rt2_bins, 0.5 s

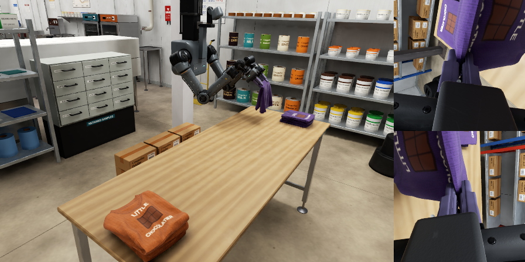R 622 -61 283, 72 25 -65, 67 0 74, 8. L 622 70 282, 74 -11 -66, -67 0 -75, 8. Base. Camera 1142 -1928 730, -44 80 -40, 87 49 2

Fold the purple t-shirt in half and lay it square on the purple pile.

0 128 128 128 128 128 128 235 128 128 128 128 128 128 235 132 155 131
